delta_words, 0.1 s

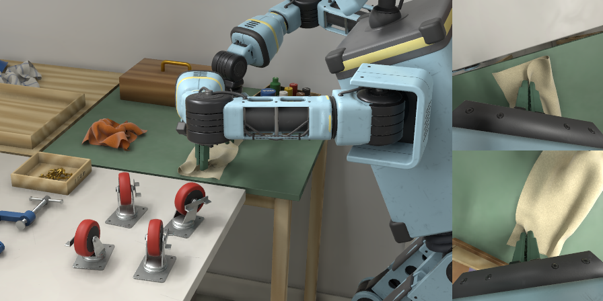R 14 873 1847, 0 100 -1, -94 0 -33, 2. L -54 873 1694, -1 100 0, -70 -1 71, 2. Base. Camera 1748, 0 44 90, 100 -1 0

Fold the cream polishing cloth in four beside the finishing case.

R right 1 down 1 away 1 open 14 L right 1 down 1 near 1 open 14 B500500500
